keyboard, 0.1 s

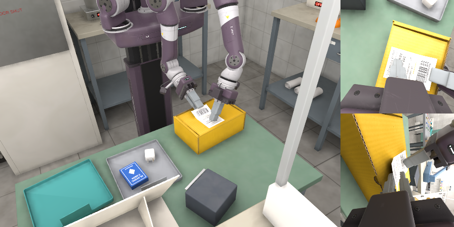R 70 649 880, 49 47 -74, 25 -88 -39, 14. L 122 652 810, -36 88 -31, -63 2 78, 0. Base. Camera 1579, -4 61 79, 100 7 0

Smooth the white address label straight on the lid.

R> a1 r1 w1
